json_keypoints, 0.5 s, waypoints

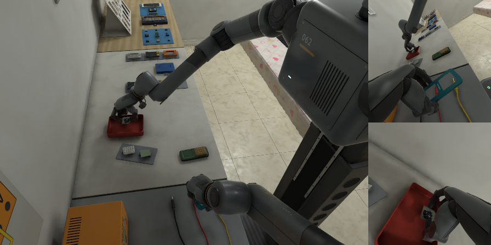R 594 -409 24, 0 0 -100, 95 -31 0, 16, tips 17 24 108, 26 67 110, 6 45 65, -13 42 58. L 394 53 78, -1 0 -100, -30 95 0, 43, tips 16 -16 123, 26 -76 124, 6 -76 125, -14 -43 57. Base. Camera 555 400 783, -19 -68 -70, -97 25 2
{"right": {"points": [594.5, -408.7, 143.9, 577.2, -403.2, 24.0, 611.5, -414.3, 23.9], "thumb": [17.1, 23.7, 107.8], "index": [25.8, 67.4, 109.5], "middle": [5.6, 44.9, 64.8], "ring": [-13.4, 42.0, 58.4]}, "left": {"points": [395.7, 53.1, 198.3, 384.8, 83.0, 78.5, 403.9, 23.2, 78.2], "thumb": [16.3, -16.4, 123.4], "index": [26.2, -75.7, 124.4], "middle": [5.6, -75.6, 124.6], "ring": [-13.6, -43.3, 56.6]}, "base": [0.0, 0.0, 0.000]}

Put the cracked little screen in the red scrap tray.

{"right": {"points": [593.7, -409.1, 125.8, 583.9, -406.1, 5.8, 603.5, -412.4, 5.8], "thumb": [17.2, 25.9, 106.6], "index": [25.8, 63.3, 107.6], "middle": [5.6, 44.4, 65.4], "ring": [-13.3, 42.1, 58.3]}, "left": {"points": [395.8, 53.1, 198.4, 387.2, 75.8, 78.5, 401.6, 30.7, 78.3], "thumb": [19.3, -33.4, 120.4], "index": [25.7, -67.3, 123.4], "middle": [5.6, -67.5, 122.4], "ring": [-13.5, -42.9, 56.5]}, "base": [-0.1, 0.0, 0.000]}
